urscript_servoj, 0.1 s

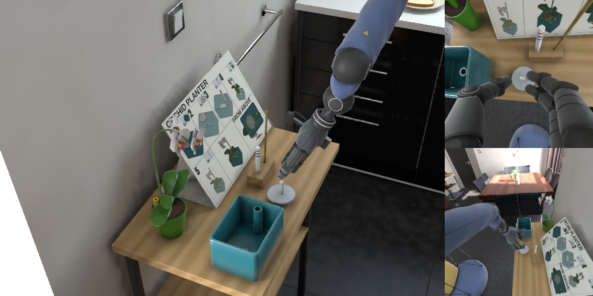R joints 116 33 -124 115 -55 -14 -85, 813 -130 127, 45 6 -89, -24 -95 -18, 27, tips 0 -25 176, 15 24 178, -15 24 178. Torso joints 631. Base. Camera 685 1084 1206, 19 -75 -64, -98 -21 -4
servoj([2.0250, 0.5693, -2.1593, 2.0092, -0.9683, -0.2449, -1.4816])
rq_move(210)
set_thumb([0.000, -0.025, 0.176])
set_index([0.015, 0.024, 0.178])
set_middle([-0.015, 0.024, 0.178])
set_torso([0.631])
set_base([0.000, 0.000, 0.0000])

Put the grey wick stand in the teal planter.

servoj([1.9974, 0.5673, -2.1654, 1.9973, -0.9537, -0.2667, -1.4943])
rq_move(209)
set_thumb([0.000, -0.026, 0.176])
set_base([0.000, 0.000, -0.0003])
